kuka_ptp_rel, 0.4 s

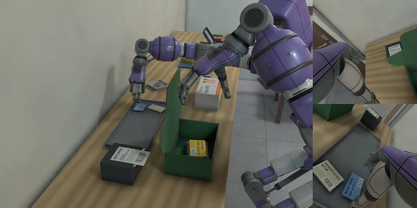R joints 126 44 -77 44 116 -84 -72, 655 -316 72, 0 0 -100, 32 95 0, 82, tips 15 -2 125, 24 95 125, 7 95 125, -10 40 66. L joints 153 58 -62 100 86 -109 39, 502 279 352, 0 0 -100, -100 0 0, 96, tips 15 12 123, 21 -106 124, 4 -106 125, -13 -107 122. Torso joints 220. Base. Camera 689 1015 720, -7 -88 -46, -100 9 -1

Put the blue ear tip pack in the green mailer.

R: PTP_REL {A1 -2.84, A2 0.32, A3 -3.86, A4 0.26, A5 3.27, A6 4.70, A7 -2.98}
R: GRIP(79.3)
R: SET_thumb({thumb_x 0.0, thumb_y 1.9, thumb_z 0.0})
R: SET_index({index_x 0.0, index_y -4.2, index_z 0.0})
R: SET_middle({middle_x 0.0, middle_y -3.2, middle_z 0.0})
L: PTP_REL {A1 0.14, A2 -0.04, A3 0.05, A4 -0.11, A5 0.03, A6 -0.11, A7 -0.05}
SET_torso({t1 -0.8})
